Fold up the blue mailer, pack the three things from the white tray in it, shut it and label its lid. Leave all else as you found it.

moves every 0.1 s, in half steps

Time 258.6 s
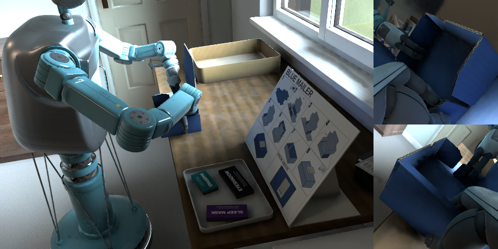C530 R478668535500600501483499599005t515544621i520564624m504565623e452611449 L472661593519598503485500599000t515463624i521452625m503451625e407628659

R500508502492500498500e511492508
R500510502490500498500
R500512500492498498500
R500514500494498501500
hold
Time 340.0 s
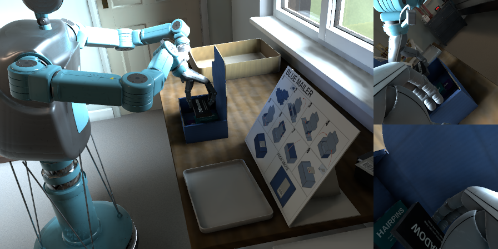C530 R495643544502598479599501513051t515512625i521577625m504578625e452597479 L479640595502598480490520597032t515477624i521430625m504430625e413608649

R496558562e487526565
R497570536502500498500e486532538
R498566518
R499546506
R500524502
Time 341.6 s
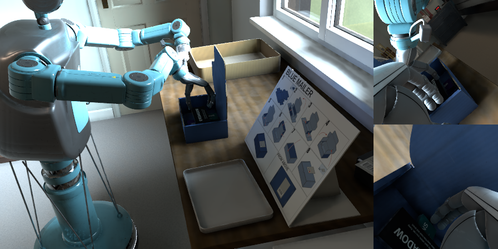C530 R494651554503598480599500512058t515508625i521581625m504582625e450601489 L479640595502598480490521597032t515477624i521430625m504430625e413608649

Ri500503500m500503500
hold
R500496500t500502500i500497500m500497500 Lt500501500i500499500m500499500
R494480499t500508500i500491500m500491500
R489460494504500499500t500511500i500488500m500488500
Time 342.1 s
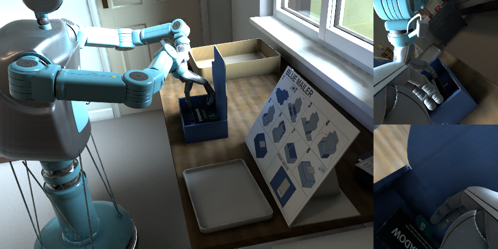C530 R494648553503598480599500512051t515513625i521578626m504579626e450600489 L479640595502598480490521597033t515477624i521429625m504429625e413608649

R487430483514498493500t500511500i500495500m500495500e512474451
R489406471525496487500t500503500i500495500m500495500e514470423
R491392462534494482500t500503500e507474405
R497388456538492481500m500499500e498480400
R504388460541492480500t501508499i500495499m500497499e492482407
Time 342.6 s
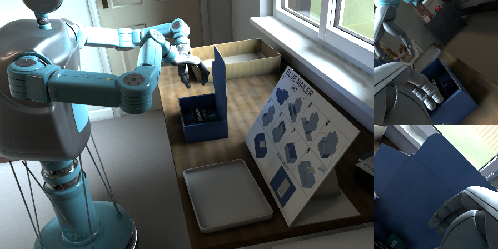C530 R492621546517598508597481515036t515521625i521571626m504572625e452594469 L479639595502598479490521597034t515477624i521429625m504429625e413608649

R515394468538494481500t500502500i500499500m500499500e489484422 L500502498
R536402485532494484500i500501500e493482454 L504506482506500501500
R557408499527496487500e498480481 L506510460512498500500
R570422508523496488500e502482500 L507518436520498502500
R571440510518496489500e504486509 L510526422524498503500
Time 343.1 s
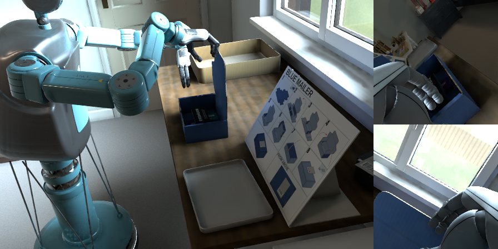C530 R505597545529589534593465512034t515522625i521571625m504571625e451589458 L480643586501600490489510599034t515477624i521429625m504429625e416608646

R560470508512498492500 L510534431522498502500
R544496507507500497500 L506540448516498501500
R522506504 L503546474
L500552492502500500500
L498546500
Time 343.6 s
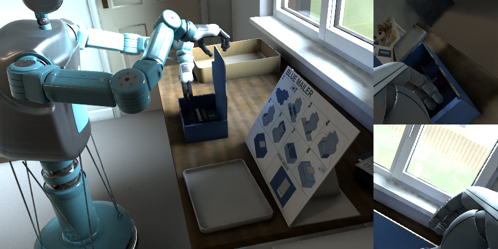C530 R513595546530587538592463511034t515522625i521571625m504571625e451589460 L481654577500600500488500599034t515477624i521429625m504429625e422611638

L500534500
L500518500
hold
hold
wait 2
R504508503t500504500i500497500m500497500 Lt501497500i500502500m500502500
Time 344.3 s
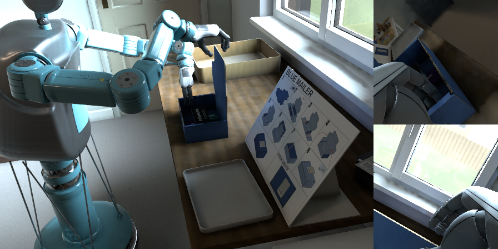C530 R513595546531587538592463511034t515522625i521571625m504571625e451589460 L481658577500600500488500599034t515477624i521429625m504429625e421613637

R507518507t500506500i500495500m500495500 Lt501495500i500504500m500504500
R511530515t500506500i500495500m500495500 Li500504500m500504500
R513536517t500506500i500495500m500495500 Lt500496500i500504500m500504500
R511532515t500505500i500495500m500495500 Lt500496500i500505500m500504500
R508522510t500505500i500495500m500495500 Lm500504500
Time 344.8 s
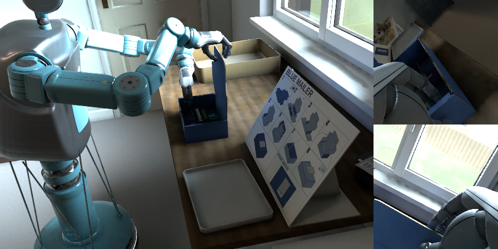C530 R516602549530587538592463511018t515531625i521564625m504564626e451593463 L481658577500600500488500599022t515471624i521435625m504434625e421613637

R503512505t500505500i500495500m500494500 Lt500496500i500505500m500504500
Rt500506500i500495500m500494500 Li500505500m500504500
Rt500506500i500495500m500494500 L500502500t500496500i500505500m500504500
R500500500500500498500t500506500i500494500m500494500 Lt500496500i500505500m500504500
R492502498501500486500t500506500i500494500m500494500 L500504500t500496500i500505500m500504500
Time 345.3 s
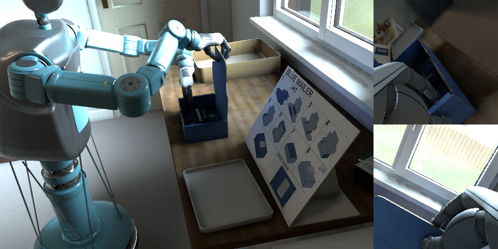C530 R516604550531587538592462511003t515538625i521556626m504555626e451594464 L481658577500600500488500599010t516466624i521442625m504441625e421613637

R482506496503500474500t500503499i500497499m500498499 Lt500501500i500505500m500505500
R472510496504500458500t501513495i500492497m500497498 Li500501500m500505500
R466516495507500446500t502524490i499486493m500494496e474562466 Lt500495498i500504498m500501499
R460522494508500440500t503530485i498480490m501491495e468574469 Lt501482495i499510496m500503498
R460528494508500438500t502528486e460582476 Lt503473490i499516493m500506496
